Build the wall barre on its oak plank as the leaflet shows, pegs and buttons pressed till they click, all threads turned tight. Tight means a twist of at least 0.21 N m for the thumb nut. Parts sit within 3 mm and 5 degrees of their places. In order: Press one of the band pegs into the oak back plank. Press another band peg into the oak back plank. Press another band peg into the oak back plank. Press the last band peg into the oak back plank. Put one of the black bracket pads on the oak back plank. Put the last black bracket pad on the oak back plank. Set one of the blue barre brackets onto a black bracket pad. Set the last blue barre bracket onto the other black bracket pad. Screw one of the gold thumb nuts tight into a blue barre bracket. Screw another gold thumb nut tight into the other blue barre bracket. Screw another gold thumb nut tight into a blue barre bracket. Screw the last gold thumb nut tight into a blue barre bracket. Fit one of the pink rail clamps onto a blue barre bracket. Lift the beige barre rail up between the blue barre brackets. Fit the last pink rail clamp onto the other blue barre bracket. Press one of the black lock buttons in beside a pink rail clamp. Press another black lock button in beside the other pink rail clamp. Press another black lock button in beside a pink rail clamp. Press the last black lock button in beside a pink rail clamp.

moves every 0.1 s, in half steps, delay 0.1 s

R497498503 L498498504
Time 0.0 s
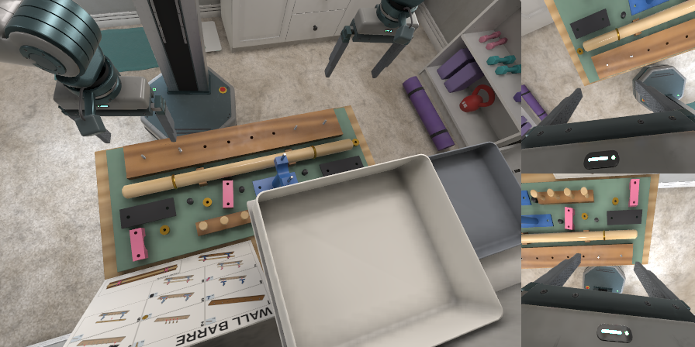C572 R448631309500600500400500493128e366575332 L579634366500600500400500493128e597577449

B502503506
B508511521
B515521539
B520528551
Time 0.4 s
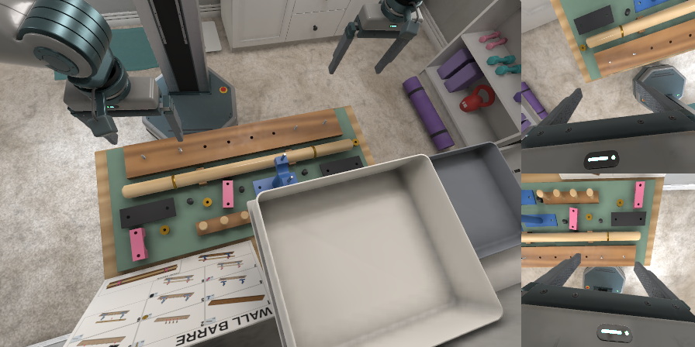C572 R459631308501600500401501488128e378575326 L587633372501600500401501487128e601577455

B521529553
B518524544
B510514527
hold
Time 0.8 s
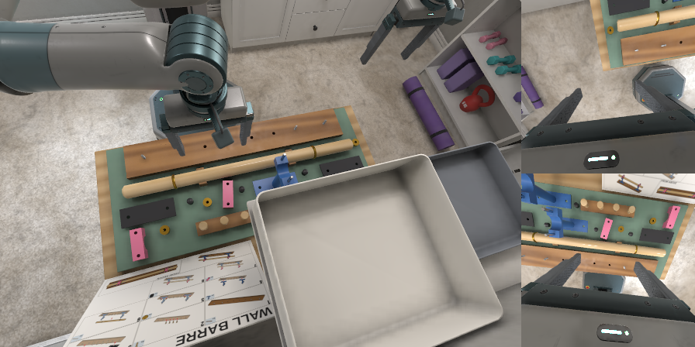C572 R491632306499600500403499475128e405575314 L610635386499600500403499475128e611577471

hold
hold
hold
hold
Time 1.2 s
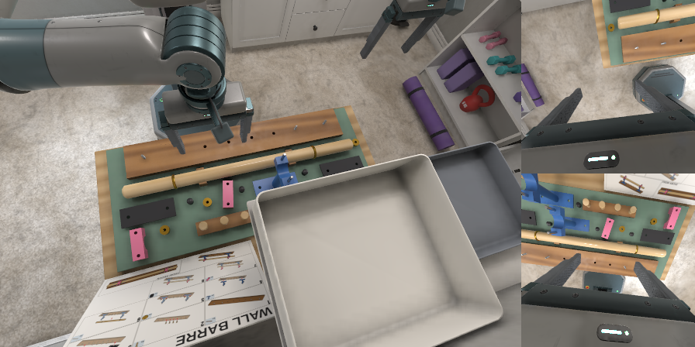C572 R488631307500600500403500475128e404575315 L607633387500600500403500475128e611577471

hold
hold
hold
hold
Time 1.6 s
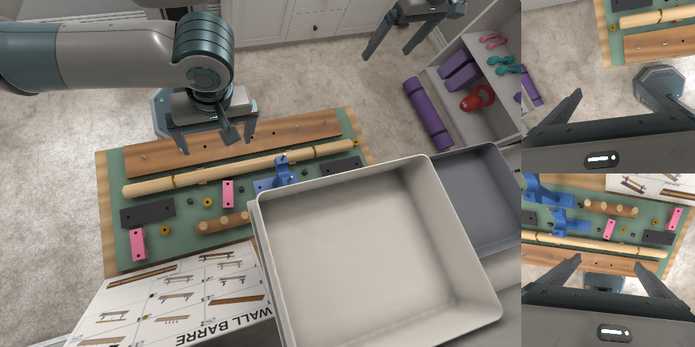C572 R489631307500600500403500475128e405575315 L608634387500600500403500475128e611577471

hold
hold
hold
L497498503
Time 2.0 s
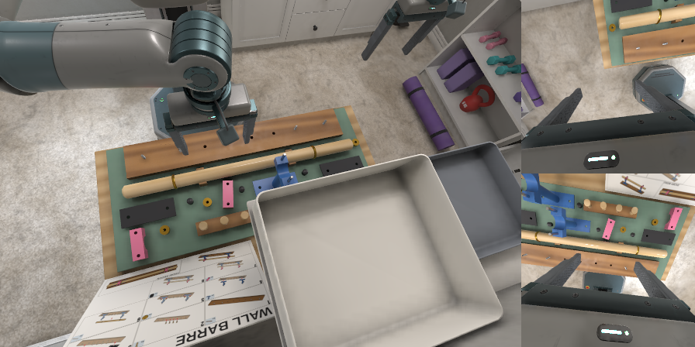C572 R489631307500600500403500475128e405575315 L608634387500600500403500475128e611577471

L497500497497504500500
L499506490494508497500
L501512480490512495500e503516500
L501518472486516494500e501514499
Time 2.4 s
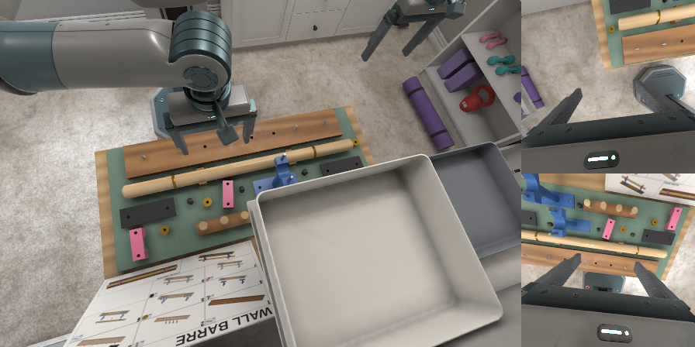C572 R489631307500600500403500475128e405575315 L609635385501600498402500478128e611578471

L500520462483522494500e503520497
L500524450479528492500
L498526439475534491500
L497528429471540486500
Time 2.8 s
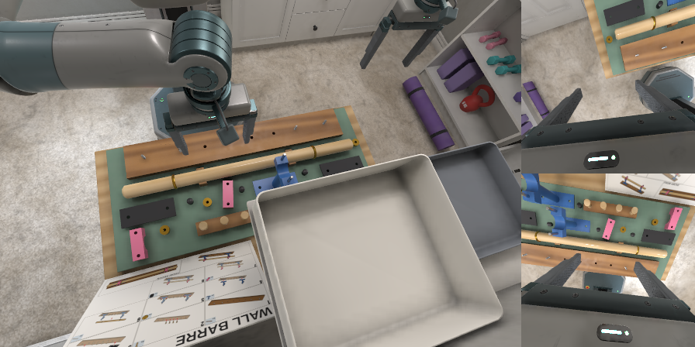C572 R489631307500600500403500475128e405575315 L609638378503599488400502491128e611581470

L494528418467546485500
L487526408462552480500
L479522396460558478500
L470514386456562473500e506564483
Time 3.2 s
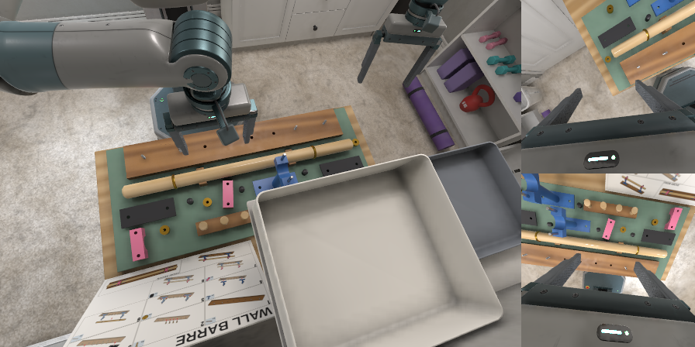C572 R489631307500600500403500475128e405575315 L608643364507595469402512516128e612586469

L461506377453566467500e506568478
L452494370449570463500e505558476
L439482365445572459500
L426466363441574454500e501556466
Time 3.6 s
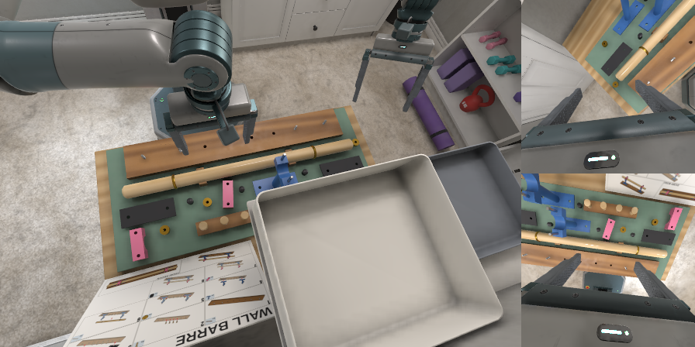C572 R489631307500600500403500475128e405575315 L602644345507583444417536543128e613596466

L412452363436576450500e500558462
L398438368432576446500e499554458
L388424375430576443500e499550455
L388412383427570443500e497546450
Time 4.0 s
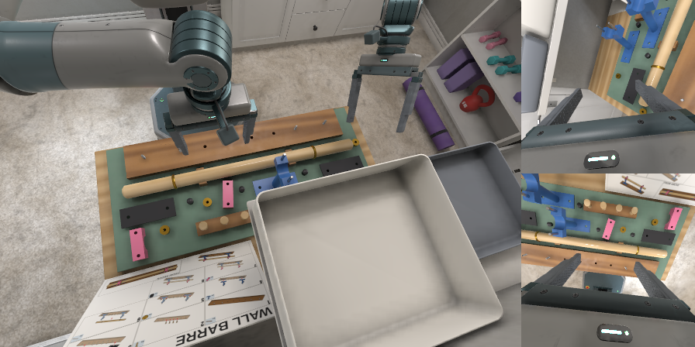C572 R489631307500600500403500475128e405575315 L589636324499559419452571552128e613604460

L390402395425564441500e496544446
L388396407423560441500e495540442
L379396424421560440500e496532443
L370398441420560438500e496524440
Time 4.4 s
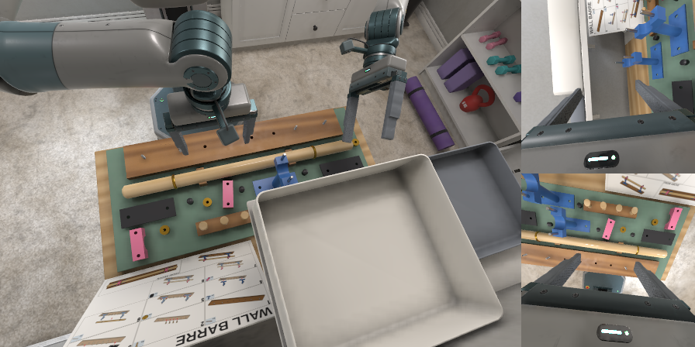C572 R489631307500600500403500475128e405575315 L573622308483526405494596528128e612610452

L374402456421556440500e496514438
L379398476421554437500
L371388503416556428500
L350382536408560416500
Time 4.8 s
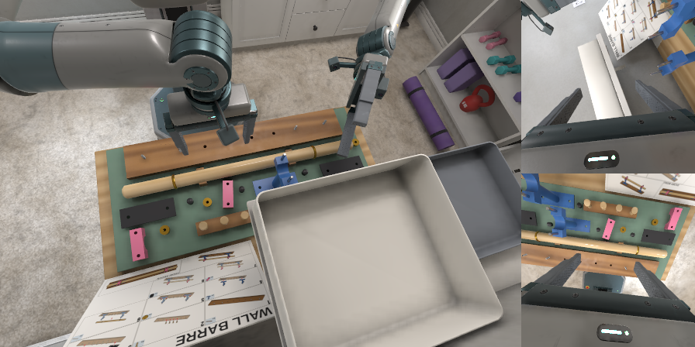C572 R489631307500600500403500475128e405575315 L554606302459497409529594484128e612611443

L331388568401562409500
L323412595398564406500
L327446613400566405500e497474448
L342484624401568403500e497468448
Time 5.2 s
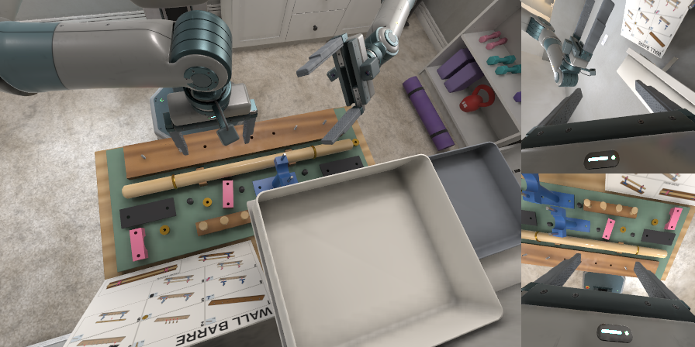C572 R489631307500600500403500475128e405575315 L529591313427484434552549430128e612609435

L362520627407568404500e495466445
L387554625410568404500e495464447
L416580620417568405500e493464449
L446600609421568407500e493462452
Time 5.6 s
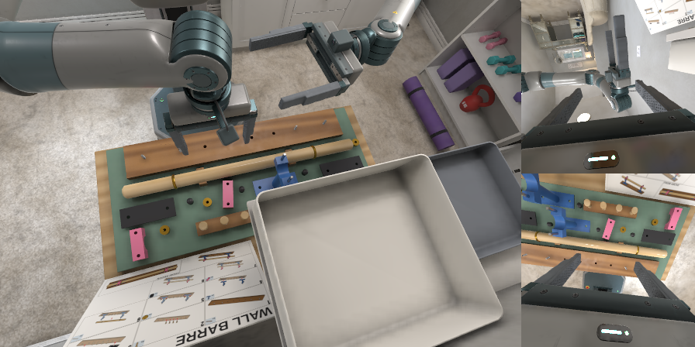C572 R489631307500600500403500475128e405575315 L509597332405504468531485406128e611604428

L479610594428568409500e493462455
L509616580435566410500e493456457
L535616563442564412500e493458460
L559610549449560413500e491456462
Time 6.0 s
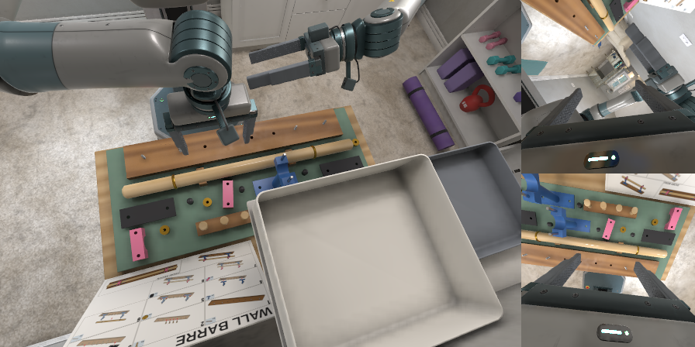C572 R489631307500600500403500475128e405575315 L508614345410543493482447417128e610597423

L578598534455558417500e491460464
L594586521460554420500e490460466
L606570510467548424500e490462469
L609554502473544427500e491458473
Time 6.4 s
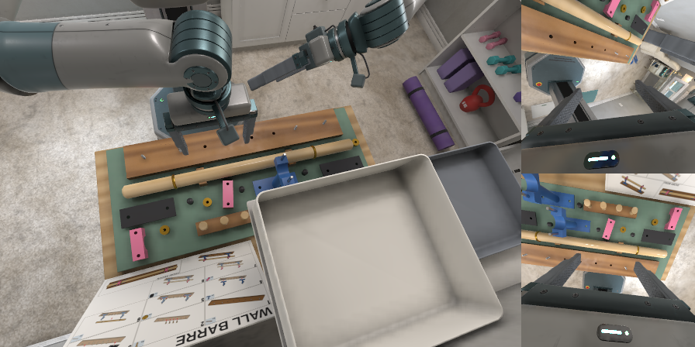C572 R489631307500600500403500475128e405574315 L521629349435576502437449441128e609591418

L610540498478538430500
L609524494481534436500
L605512492485530440500
L598502490488526446500
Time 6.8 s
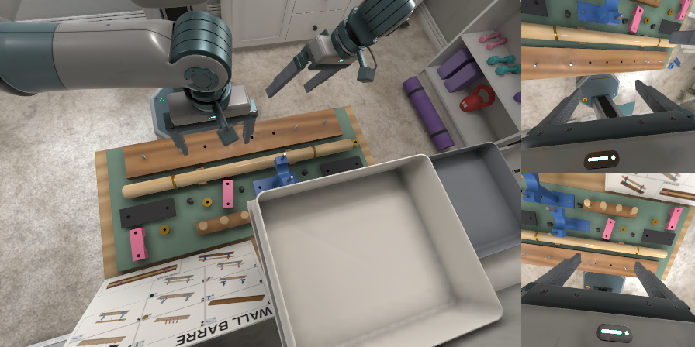C572 R489631307500600500403500475128e405575315 L538634348466594503413470461128e608586415

L588496491490522452500e491472481
L577490491493518457500e493472487
L564486492494514464500
L553486495495510472500
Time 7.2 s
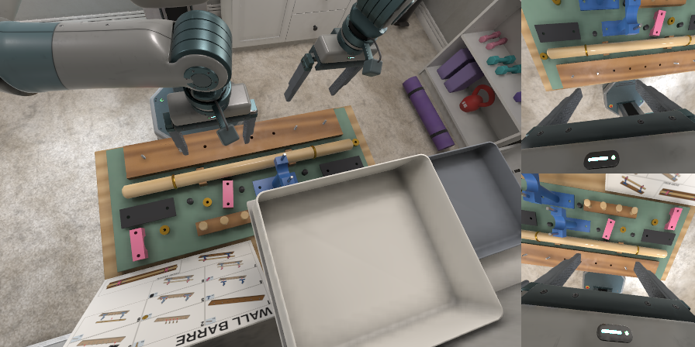C572 R489631307500600500403500475128e405575315 L551633347489599501405490471128e607582414

L538488497498508477500
L527490499499504484500
L514494500
hold
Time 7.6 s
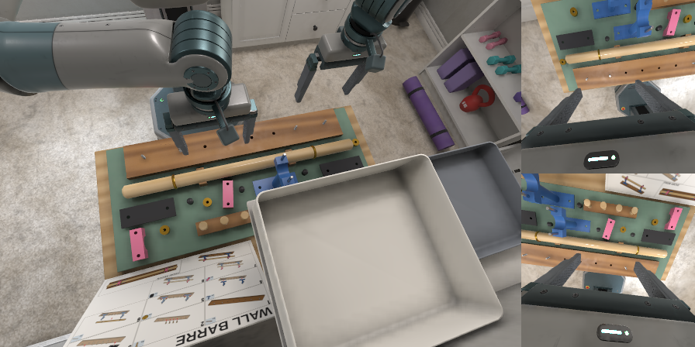C572 R489631307500600500403500475128e405575315 L557632346499600500403499474128e607580413

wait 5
L494496503
hold
hold
hold
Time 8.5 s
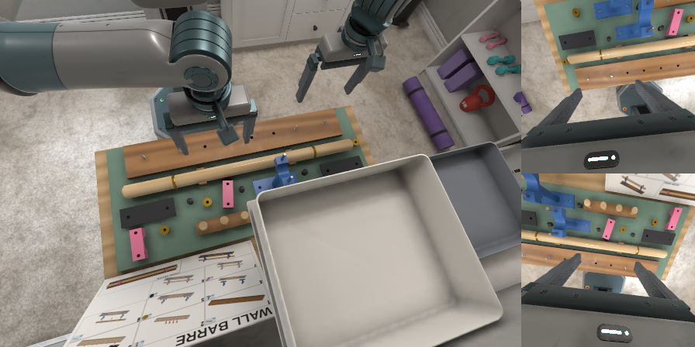C572 R489631307500600500403500475128e405575315 L557632347500600500403500475128e607580413

hold
R510514490496502498460
R523532478493506498460
R539554463489510497460
R551568452486512497460
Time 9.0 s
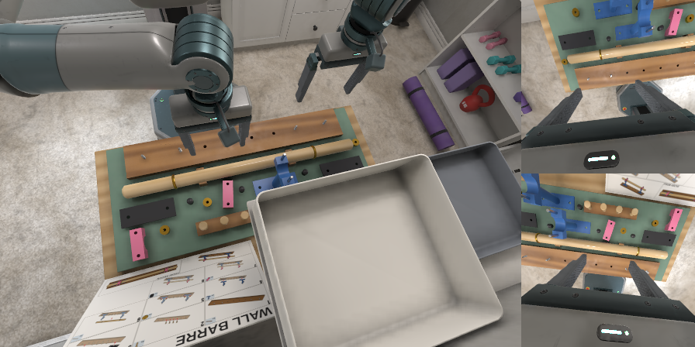C572 R491634305500600498403500477087e408576315 L556632347500600500403500475128e607580413

R560578444483514497462
R567584440483514497500
R569586436480516497500 L497496503
R571590433480516497500
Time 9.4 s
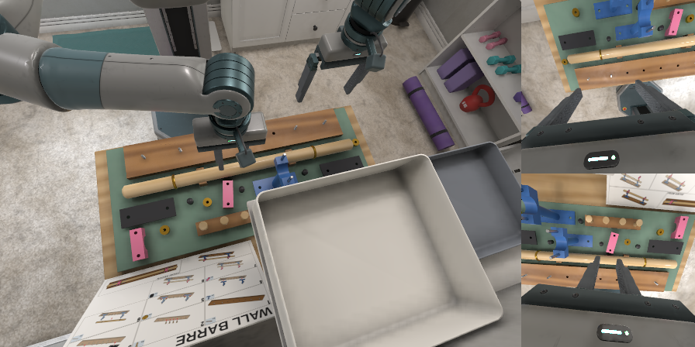C572 R501646297501600491401500484038e417583316 L557632347500600500403500474128e607580413

R571590433480516497500
R570590431480516497500
R569584433480516497500
R564580437482514498500
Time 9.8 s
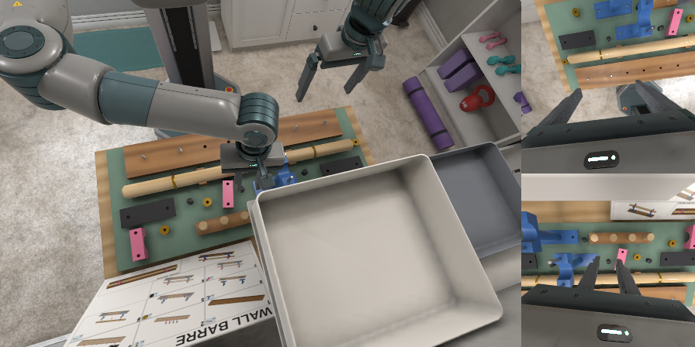C572 R512660286501598482400499493038e430591320 L557632347500600500403500475128e607580413

R556568442484514498500
R547558451487510498500
R531536466490508498500
R516520482
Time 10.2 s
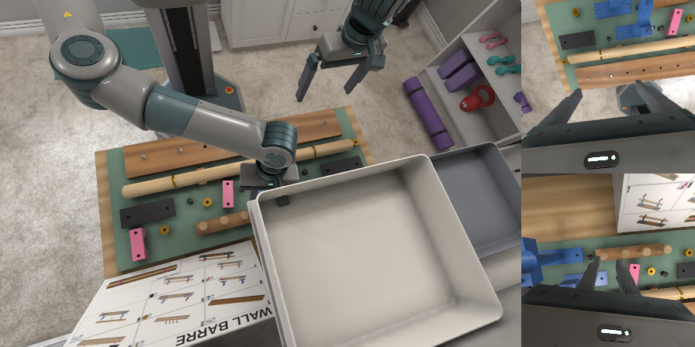C572 R521671277500597475400500500038e443597326 L557632347500600500403500475128e607580413

hold
hold
hold
hold
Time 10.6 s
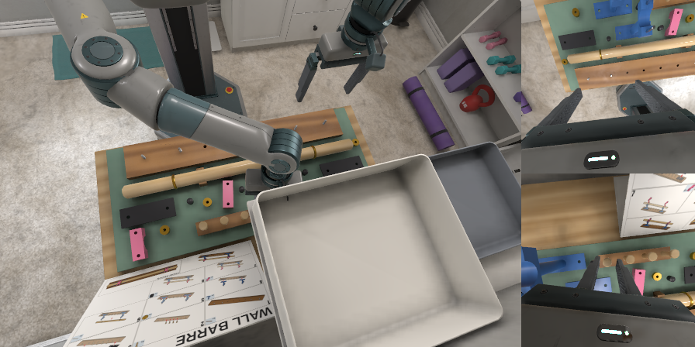C572 R523673276500596473400500501038e444598327 L557632347500600500403500475128e607580413

hold
hold
R496496504
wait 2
R496496504
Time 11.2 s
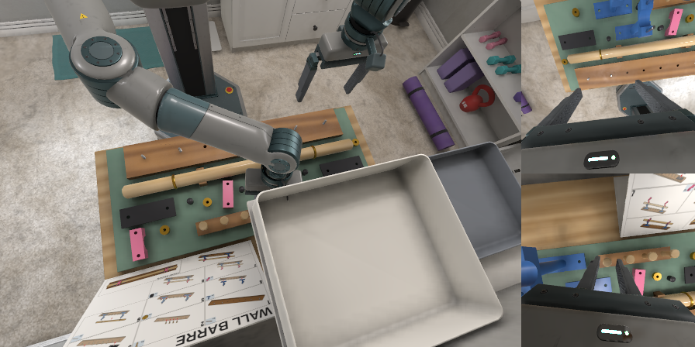C572 R522673276500596473400500501038e443598326 L557632347500600500403500474128e607580413

hold
hold
hold
R497514500
R499528499
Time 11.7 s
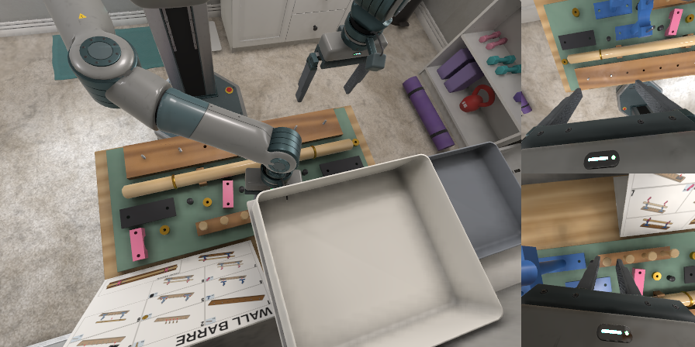C572 R522672276500596473400500501038e443598326 L557632347500600500403500475128e607580413

R500540500
R499538501
R499526501
hold
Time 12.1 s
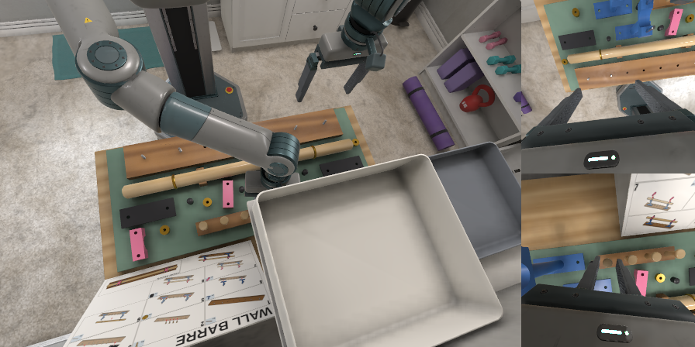C572 R523678276500596473400500501038e444601327 L557632347500600500403500474128e607580413

hold
hold
hold
R497498503500500500462 L504502502500490500500
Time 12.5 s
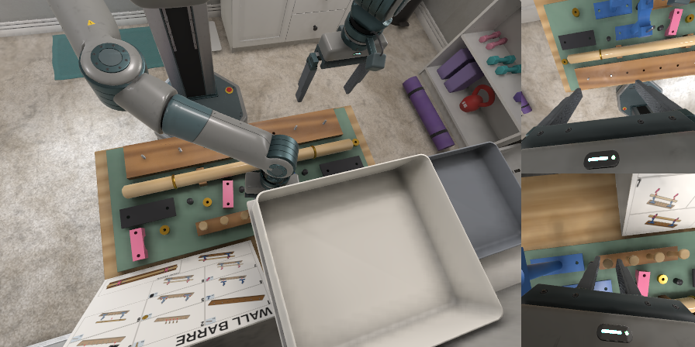C572 R523679276500596473400500501038e445602328 L557632347500600500403500475128e607580413

L513508502500480500500
L524512502500468500500
R497494503 L531516504499460499500
R496474501 L535518503499452499500
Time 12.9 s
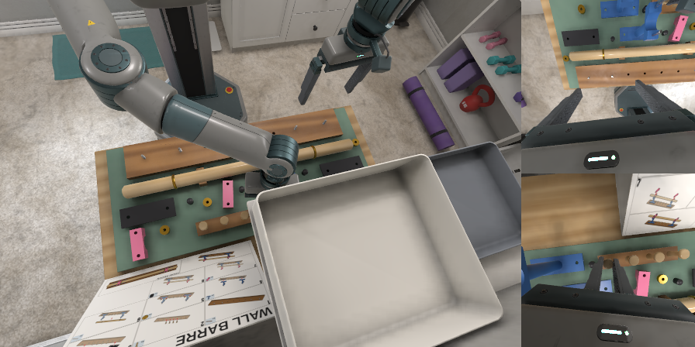C572 R523679276500596473400500501022e445602328 L560633347500600500408500462128e608581415

R494450505 L538520503499448499500
R485432525500498500500 L538520503500446500500
R476428550500494500500 L539520504500446500500e508506523
R466434581500492500500 L541520503500446500500
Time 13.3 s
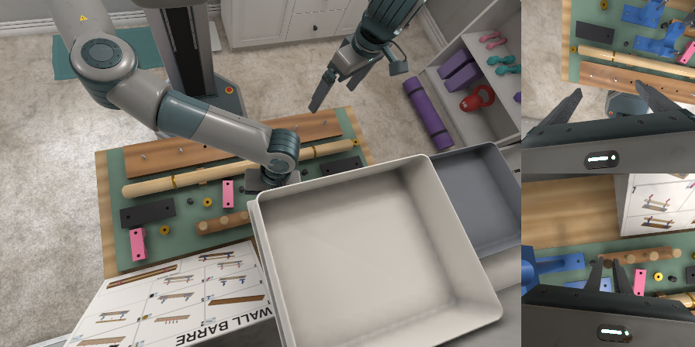C572 R521672278500596472400500500022e441596325 L566637347500600500422500438128e609583419

R461444605501490499500 L539520504500446500500
R462454623503488500500 L538522503499448499500
R469464636503486500500 L539522504499448499500
R480474645503486500500 L541522503499448499500
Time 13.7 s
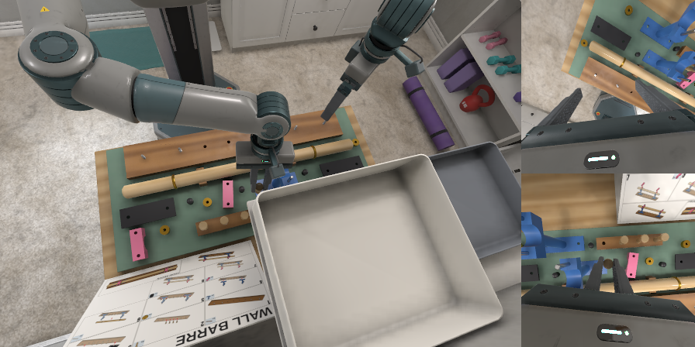C572 R516664295502596472400501494022e430590320 L572640347500600500442500418128e610584423

R495484650501486501500 L541522503500446500500
R514496649501486501500 L541520503500446500500
R532508645501486501500 L541520503500446500500
R548520639501486501500 L541520503500448500500
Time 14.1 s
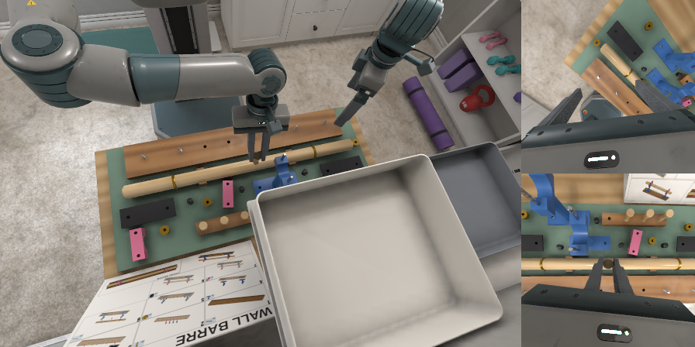C572 R517663317504596472401500486022e431588320 L579644348500600500468500405128e611586426

R560530631501486501500 L539522504500448500500
R566538620500486500500 L539522504499446499500
R566544608501486499500 L538520503500446497500
R558544591501488499500 L538518503500448497500
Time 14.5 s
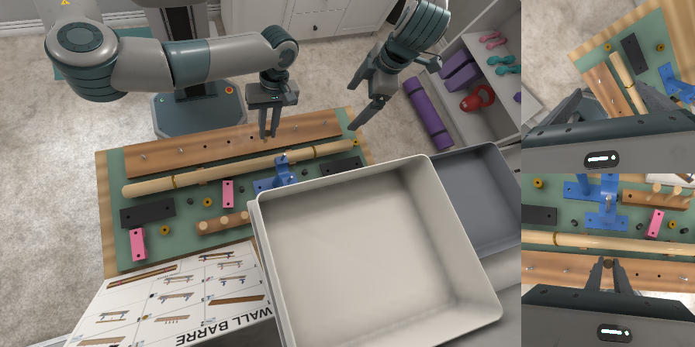C572 R526668336505596473402500479022e443591326 L585648348500600500496500400128e612587429

R547542571501490499500 L534518501500452500500e501504507
R531530548 L530516502500458500500e501500507
R516516526499496499500 L524512502500466500500
L516506502499476499500
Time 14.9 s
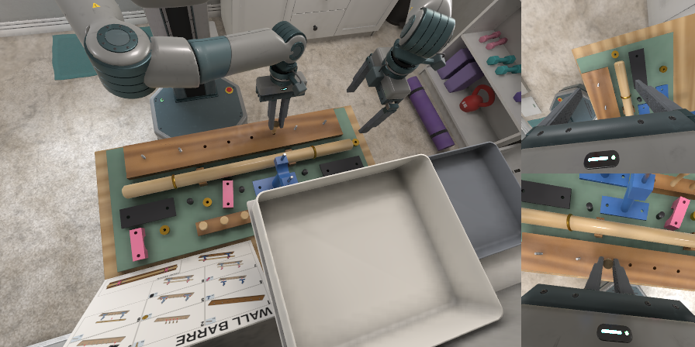C572 R533674345507596474403500475022e450595331 L591651348500600500519500402128e612587430

L507502502
hold
hold
hold
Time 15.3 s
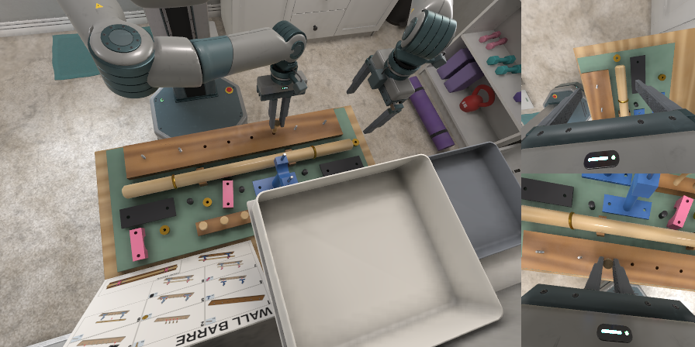C572 R533674345507596473403500475022e451595331 L592651348500600500525500403128e612588431

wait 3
R497498500
hold
hold
R499502501499500501500
R499506501497500503500
R499510501
R499512501
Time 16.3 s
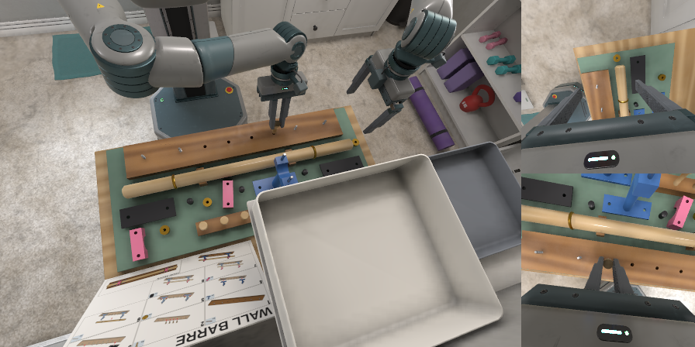C572 R533675345506596472403499475022e451596331 L592651348500600500525500403128e612588431

R497512503
R497512503
R497508503
hold
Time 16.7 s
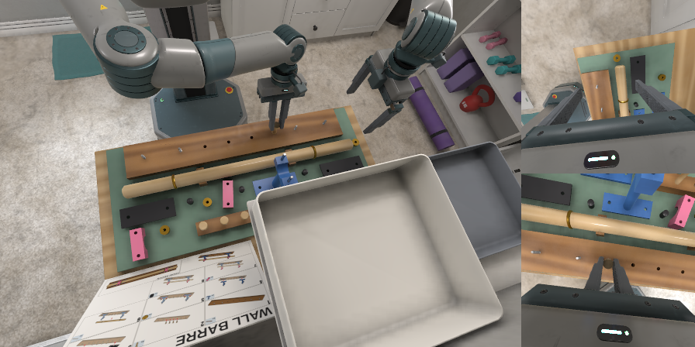C572 R533677345506596472403499475022e452597332 L592651348500600500525500403128e612588431

R499502501
L499498501
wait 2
R497510500
R497518500
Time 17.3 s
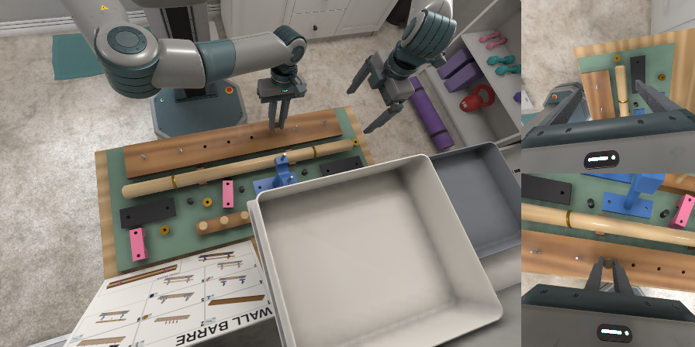C572 R533677345506596472403499475022e452597332 L592651348500600500525500403128e612588431

R497524500
R496522498
R496520498
hold
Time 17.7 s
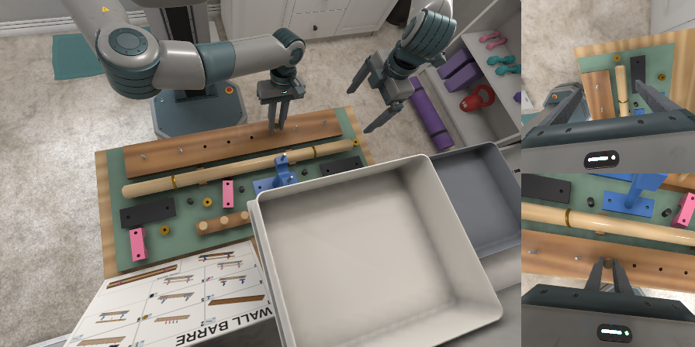C572 R533679345506596472403499475022e452598332 L592651348500600500525499403128e612588431

R497504500
R496494501e501508501
hold
R496492501
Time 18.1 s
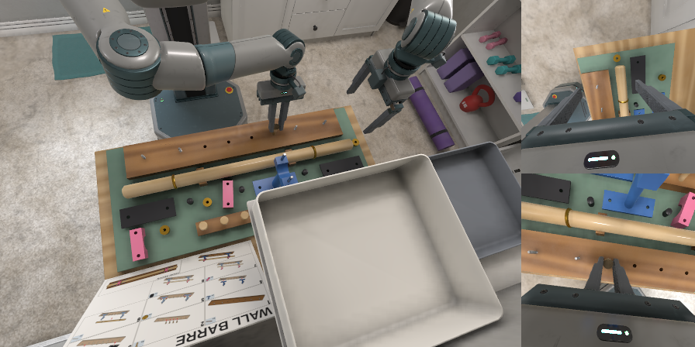C572 R533679345506596472403499475022e452599332 L592652348500600500525500403128e612588431

hold
hold
hold
hold
R497492503499500501516
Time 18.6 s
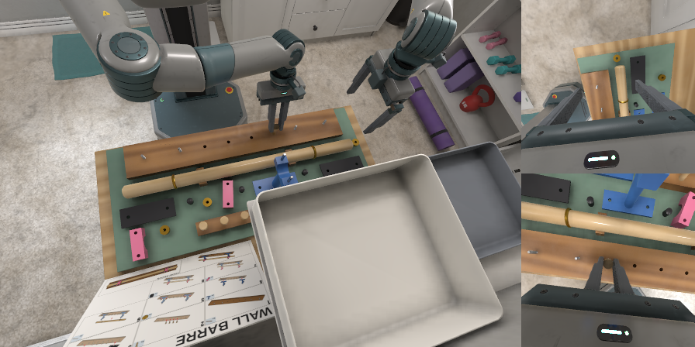C572 R533679345506596472403499475022e451599332 L592651348500600500525500403128e612587431

hold
hold
R499500501500500500500
R499496501
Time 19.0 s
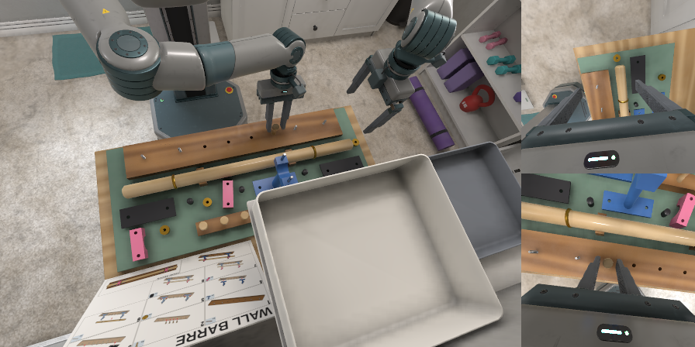C572 R533679345506596472403498475038e452599332 L592651348500600500525499403128e612587431

R499478501
R496456498
R484440480
R470438457
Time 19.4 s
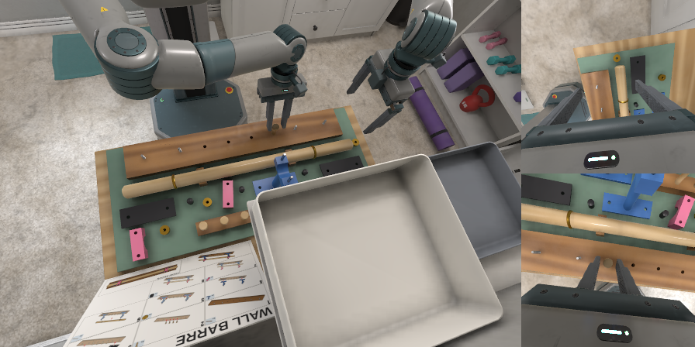C572 R533674345506596472403499474038e451596331 L592651348500600500525500403128e612587431

R451448428
R438462407501500499500
R428476392
R423488383
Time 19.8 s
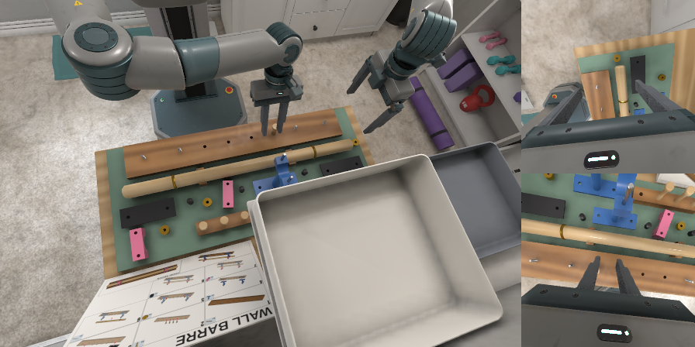C572 R525667332506596472403499474038e440591325 L592651348500600500525500403128e612587431

R423496372
R428500365
R437504359
R447506355
